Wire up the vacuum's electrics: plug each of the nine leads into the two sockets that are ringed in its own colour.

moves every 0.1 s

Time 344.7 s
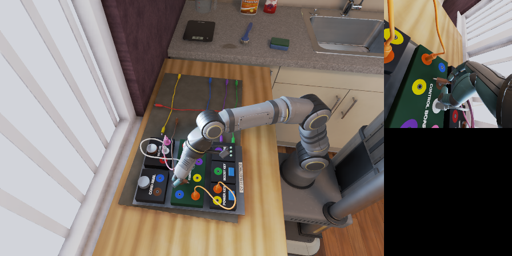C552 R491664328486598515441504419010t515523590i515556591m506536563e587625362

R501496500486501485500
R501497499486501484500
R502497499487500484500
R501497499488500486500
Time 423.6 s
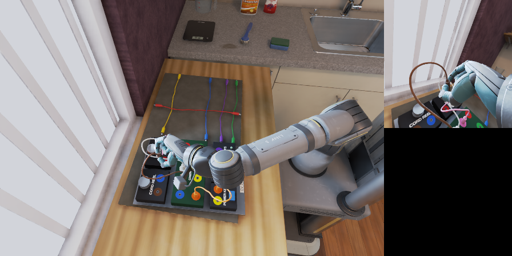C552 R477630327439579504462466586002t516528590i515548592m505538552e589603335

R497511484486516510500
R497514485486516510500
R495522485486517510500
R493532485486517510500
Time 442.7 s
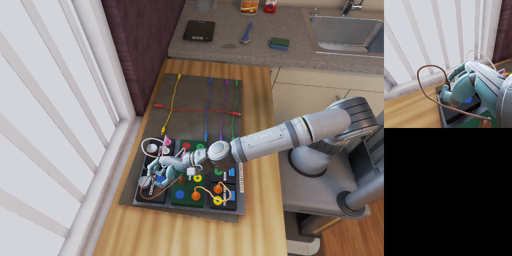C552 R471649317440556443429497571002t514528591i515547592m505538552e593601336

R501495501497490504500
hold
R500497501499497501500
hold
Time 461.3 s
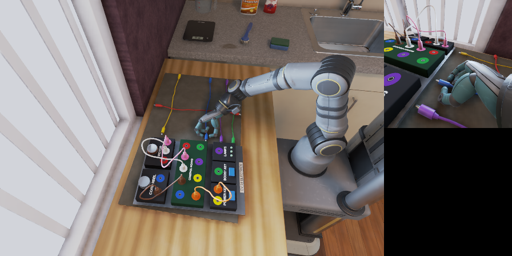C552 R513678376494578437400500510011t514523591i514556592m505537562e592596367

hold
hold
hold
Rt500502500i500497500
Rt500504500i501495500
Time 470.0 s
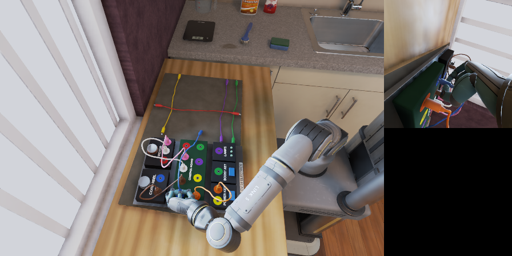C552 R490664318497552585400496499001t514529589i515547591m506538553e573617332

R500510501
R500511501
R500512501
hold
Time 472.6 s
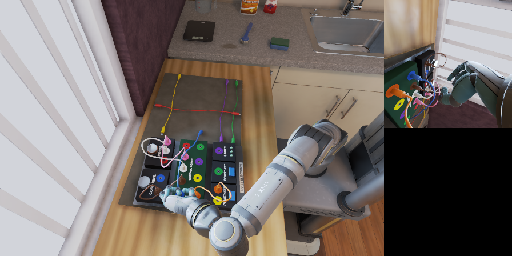C552 R491644311499556583400496502010t514523590i514556591m506536562e573618329

R512476559485508502500
R514488568484509503500
R515495572484508502500
R516498573484509502500
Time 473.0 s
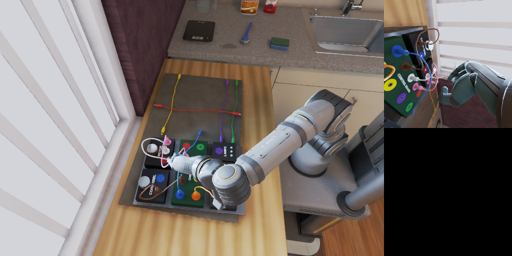C552 R495638331504570571401494512010t514523590i514556591m506536562e582603344

R516498574484508502500
R515499574484509502500
R515500574484509502500
R515503572483509502500
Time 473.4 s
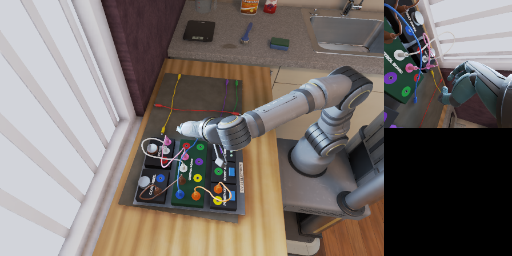C552 R500639354509582557403495522010t514523590i514556591m506536562e594595356

R514515567483509502500
R512529559483509502500
R509547544485508502500
R506558528487506502500
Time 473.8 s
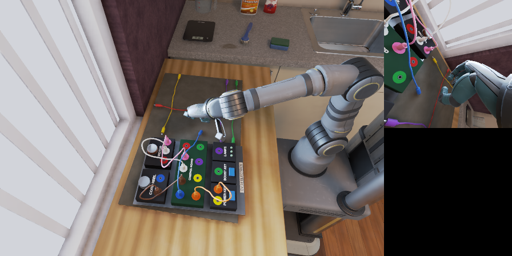C552 R505649375511592538406498533010t514523590i514556591m506536562e602593361

R503561515490505502500
R502557508491504501500
R501544504494503501500
R501531503495502501500
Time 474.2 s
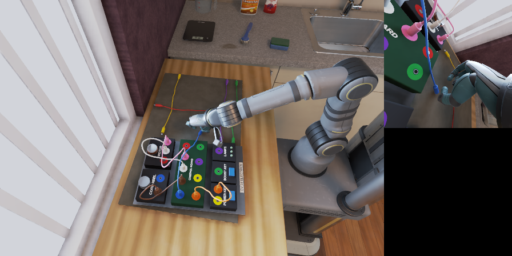C552 R506667377511595529407500538010t514523590i514556591m506536562e600593361

R500518502
hold
hold
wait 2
R501502503499501500500
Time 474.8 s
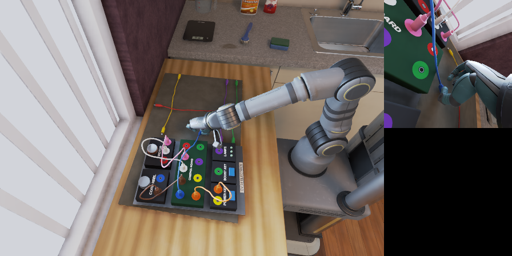C552 R506670378511596527408500538010t514523590i514556591m506536562e598594361

R502505506499502500500
R502509508498503501500
R503511509497504501500
R502512507
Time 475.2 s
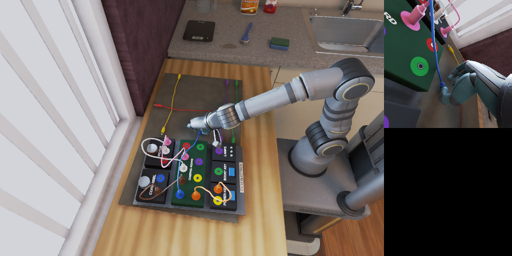C552 R507673379511596525409500541010t514523590i514556591m506536562e598594362

R501510504
R500508502
R500506501
hold
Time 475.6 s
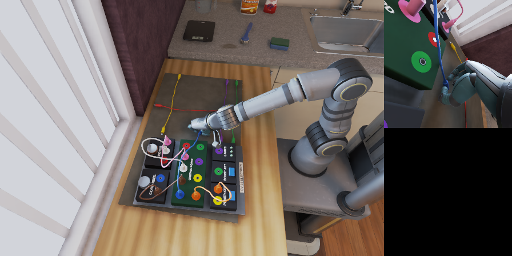C552 R507676380511597523409500542010t514523590i514556591m506536562e597594362

hold
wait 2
R499501500
hold
hold
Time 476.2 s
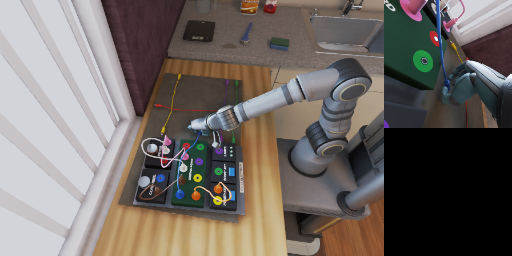C552 R507676380511597523409500542010t514523590i514556591m506536562e596594362

hold
Rt500503500i500497500
Rt500505500i500495500
hold
Ri500495500
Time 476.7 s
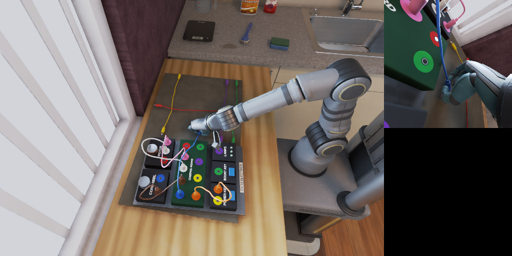C552 R507676380511597523409500542005t514527590i515552592m506536562e596594362

R500500501i500495500
Rt500501500i501495500
Rt500497500i500499500
Rt500500498i500498498m500500499
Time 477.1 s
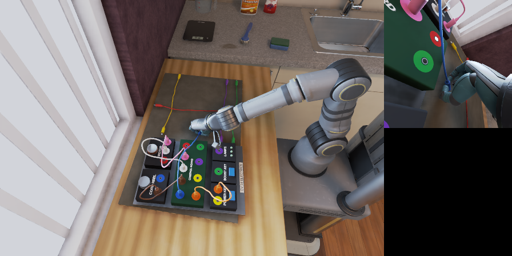C552 R507676380511597523409500542003t514527591i515549592m506536562e596594362

Rt501504497i501497497m500500497
Rt501506497i501496497
Rt501506498i501495498m500500497
Rm500500497
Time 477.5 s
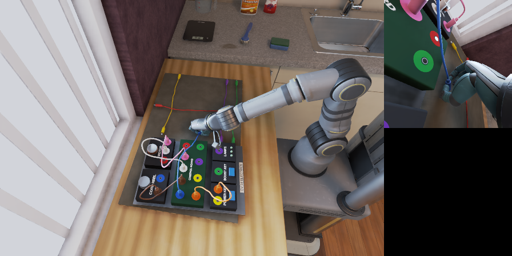C552 R507676380511597523409500542002t515528589i516548591m506536559e596594362

hold
Ri501495498m500500497
Rt501505499
Ri501494498m500500497
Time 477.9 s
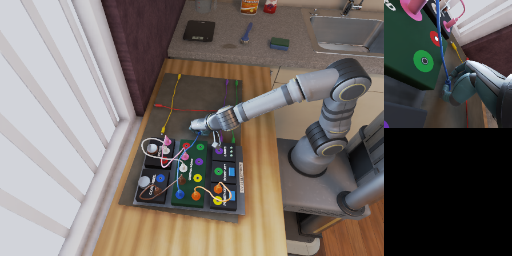C552 R507676380511597523409500542001t515528590i516548591m506536555e596594362

hold
Rt500503499i500497499m500500499
Rt500500499i500500499m500500501
Rt500499499i500501499m500500502
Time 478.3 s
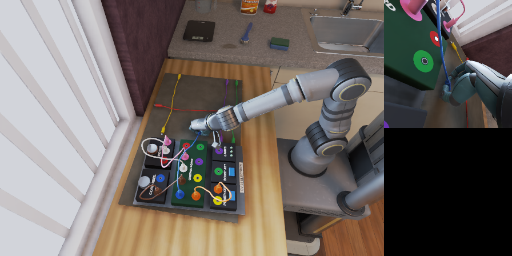C552 R507676380511597523409500542002t515527590i516548592m506536554e596594362

Rt500498499i500502499
Rt500498500i500502500
hold
Ri500501500
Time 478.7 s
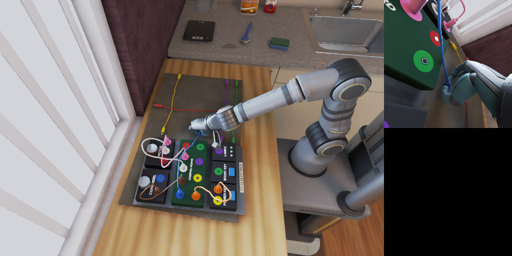C552 R507676380511597523409500542005t515525590i516550591m506536556e596594362

R500499501t500501500i499503500m500500503
Rm500500505
Rt500501500
Rt500500501m500500504
hold
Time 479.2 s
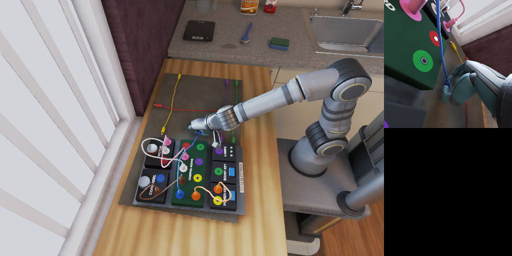C552 R507676380511597523409500542006t515526590i515553591m506536561e597594362

hold
hold
hold
hold
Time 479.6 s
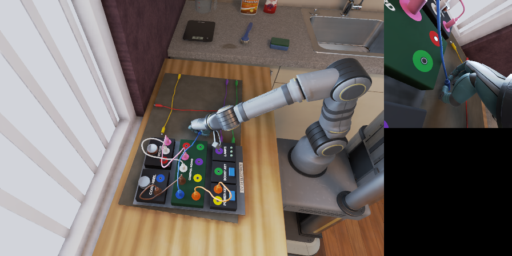C552 R507676380511597523409500542006t515526591i515553591m506536562e597594362

R500500501497500502500
R501499501494500503500
R501499501494500503500
hold
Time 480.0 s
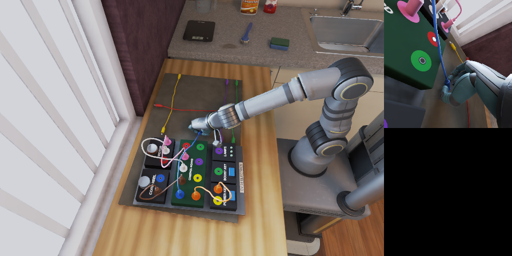C552 R507676380508598519409500542006t515526591i515553591m506536562e598594362

hold
hold
Rt500503500i500498500
Rt500505500i500495500
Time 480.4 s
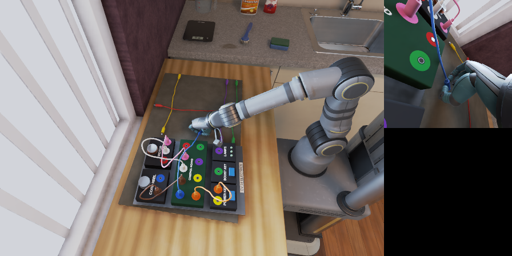C552 R507676380508598518409500542005t515527591i515552591m506536562e598594362

hold
Ri500495500
Rt500500499i500499499
Rt501502498i501497498m500500498
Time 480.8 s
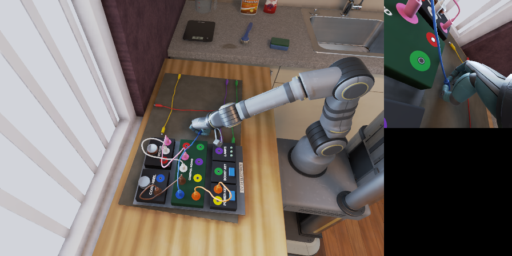C552 R507676380508598518409500542002t514528591i515550592m506536562e598594362

Rt501505496i501495496m500500497
Rt501505497i501495497
Rt501506498i501494498m500500497
Rt500506498i501495498m500500497
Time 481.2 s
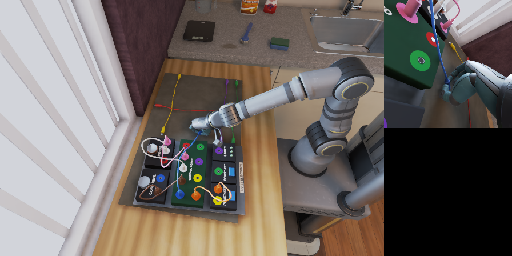C552 R507676380508598518409500542001t515529590i515549591m506536558e598594362

hold
Rm500500497
hold
hold
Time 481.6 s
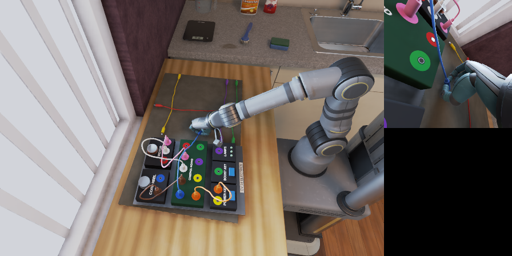C552 R507676380508598518409500542001t515529590i515549591m506536556e598594362

Rt501509496i501492496m500501498
Rt502512494i502489494
hold
Rt502513493i503488493m500501499
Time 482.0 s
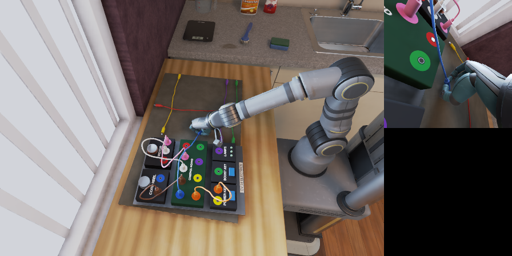C552 R507676380508598518409500542002t515529590i515549591m506537554e598594362

hold
hold
Rt500507497i501493497
Rt499500500i500499500
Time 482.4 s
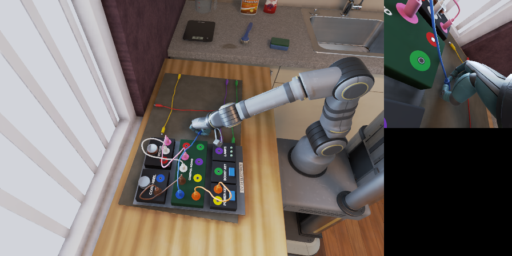C552 R507676380508598518409500542002t515529590i515549592m506538553e598594362

Rt500499500i500501500m500499500
Rt500498500i500502500
Rt501498500i500503500
hold
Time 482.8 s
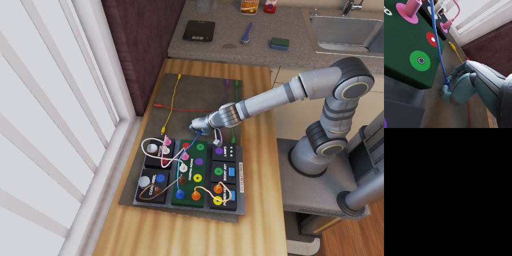C552 R507676380508598518409500542005t515527591i515552592m506537553e598594362

hold
Rt500499500m500500504
Rm500499506
Rm500500507
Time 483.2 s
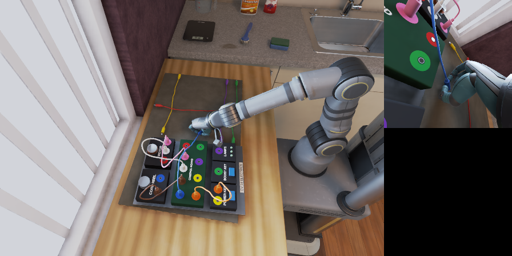C552 R507676380508598518409500542006t515526591i515553592m506536557e598594362

Rm499500505
Rm499500504
hold
hold
Rt499505500i500495500
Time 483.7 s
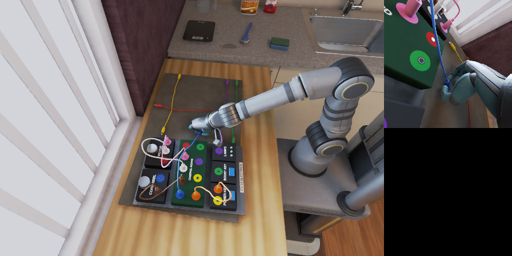C552 R507676380508598518409500542006t515526591i515553592m505536562e598594362

hold
Ri501495500
Rt500499499i500499499
Rt501501498i501497497m500500499
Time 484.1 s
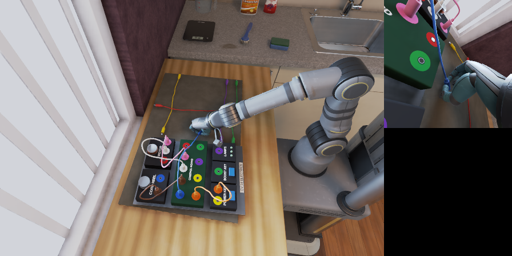C552 R507676380508598518409500542002t514528591i515550593m505536562e598594362

Rt501504497i501495496m500500497
Rt501506497i501494497
Rm501500497
Rm501500497
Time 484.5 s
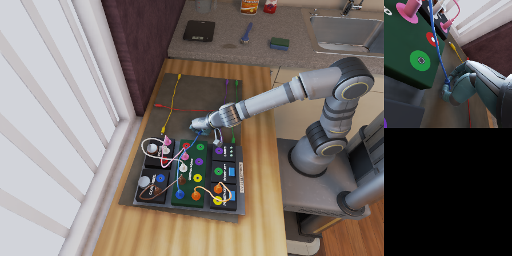C552 R507676380508598518409500542001t515528590i516548591m505536559e598594362

hold
Rm500500497
hold
Rt501507497i501493497m500500497
R500496500t501511495i502490495
R500492499t501512494i502489494m500501498
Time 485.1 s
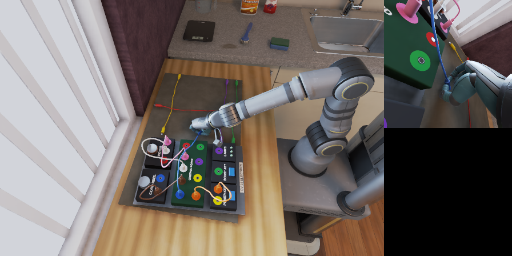C552 R507676380508598518409500542001t515529590i516548591m506536554e598594362

R499487498t501513494i502488493
R499483498
R499481498t503512495m500501499
R499480498t503508497i499491495
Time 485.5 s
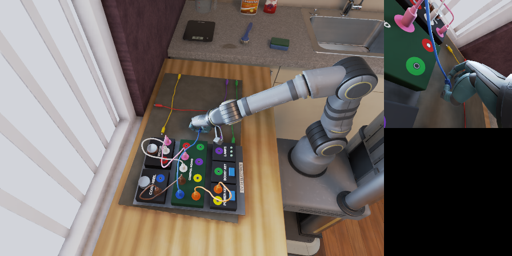C552 R507671379508598518409500542000t513530589i518548591m506537553e600593362

R500483498t503504499i499494498
R500487499
R500492499t502505498i501494497
hold
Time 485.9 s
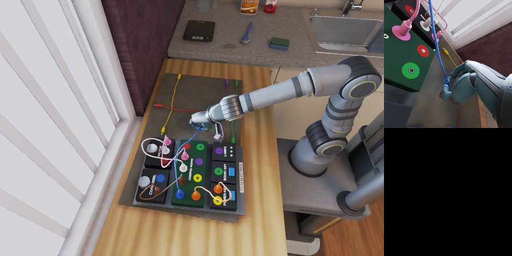C552 R507666379508598518409500542002t515529590i515548592m506538553e602593362

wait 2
Rt501507497
R499499501
Ri502493496e502504500
Re503508500
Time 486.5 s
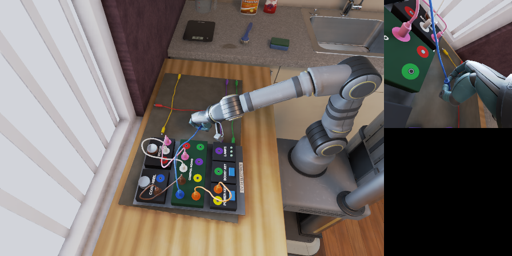C552 R507666379508598518409500542002t515529590i515548592m506538553e602593362

Rt501508496e505512500
R500499501i501492495e506515501
Re506518501
Re507521501
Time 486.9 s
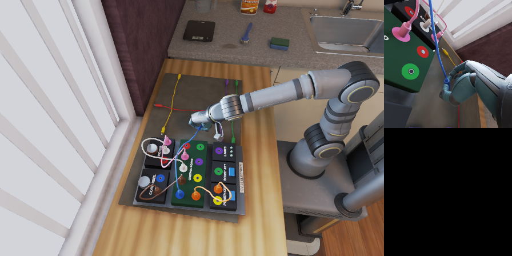C552 R507666379508598518409500542002t515529590i517548592m506538553e604598363

Rt501509496e506523500
Ri500491495e506525500
Re505526500
Ri501491495e505527500
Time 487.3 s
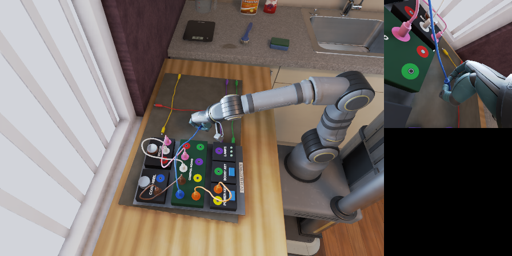C552 R507666379508598518409500542002t515529590i515548592m506538553e605605363

Rt501510496e504527500
Rt501510495e503527500
Ri502490494e502527501
Rt501511495e502527501
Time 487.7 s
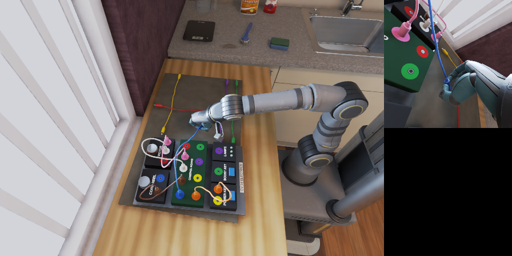C552 R507666379508598518409500542001t515529590i515548592m506538553e607614363

Re501525500
Re500522500
R500500501t501511494e500518500
Ri502489493e500514500
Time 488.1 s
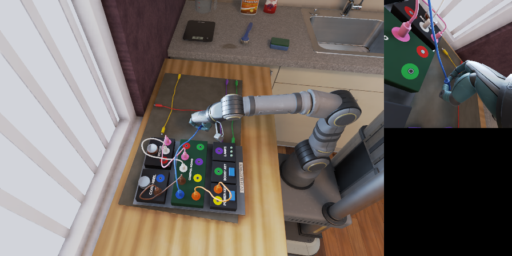C552 R507666379508598518409500542001t515529590i515548592m506538553e607622363

Rt501512494
Re500507500
Ri499488493
Rt503511495
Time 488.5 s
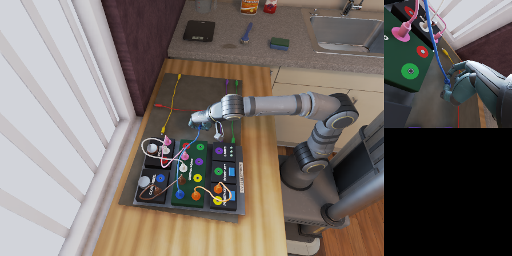C552 R507666379508598518409500542000t514530589i519548592m506538553e607625363

hold
Rt504508497i500491495
Rt503504499i500494497
Rt502504498
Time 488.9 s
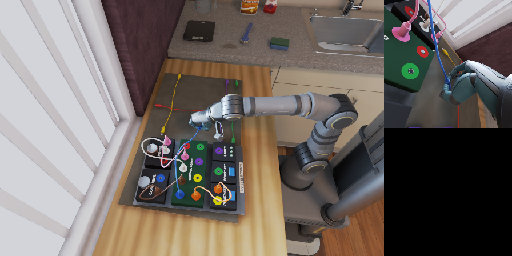C552 R507666379508598518409500542001t515529590i517548592m506538553e607625363

hold
Rt501506497
hold
hold
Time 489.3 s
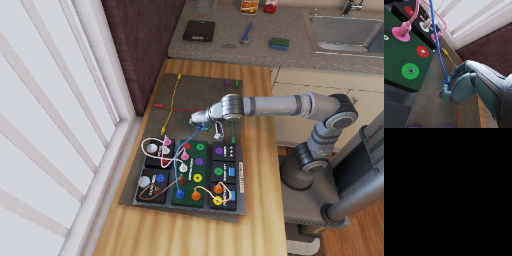C552 R507666379508598518409500542002t516529590i515548592m506538553e607625363

R499492499496501502500t501507497
R498481496492502505500i501494496
R497468494487503509500
R496458491484504511500i501493496
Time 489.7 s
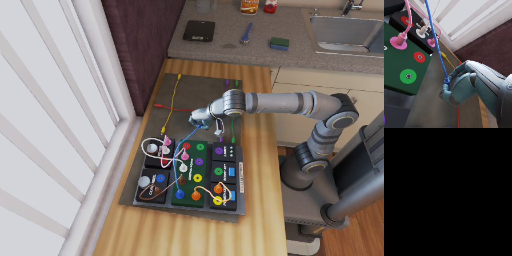C552 R507661377504599511410499544002t516529590i515548592m506538553e607625363

R495454489481505512500
R494453487480506513500t500508496
R492457484480506513500
R491461481480506513500
